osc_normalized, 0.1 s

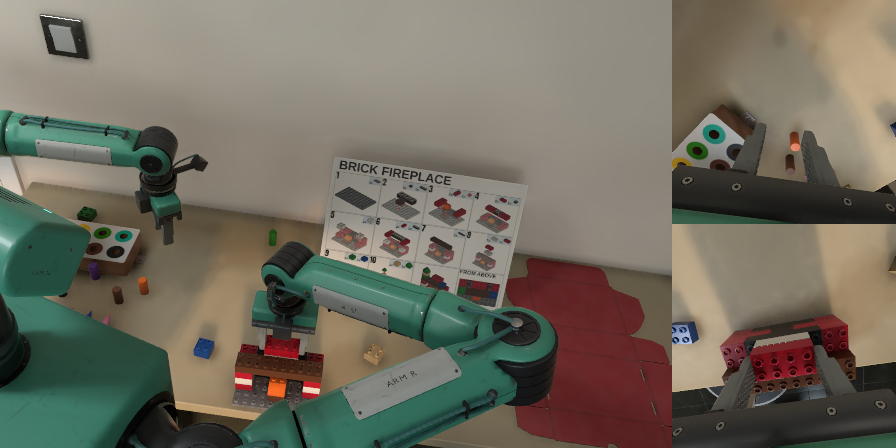R 431 -181 103, 0 1 -100, 30 -95 -1, 62. L 557 157 129, -1 1 -100, -60 -80 -1, 39. Base. Camera -157 -418 1012, 70 20 -68, 37 -92 11

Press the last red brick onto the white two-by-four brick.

[0.002, -0.006, -0.015, 0.000, 0.000, 0.000, 0.05, 0.000, 0.000, 0.000, 0.000, 0.000, 0.000, 0.28, 0.000, 0.000, 0.000]
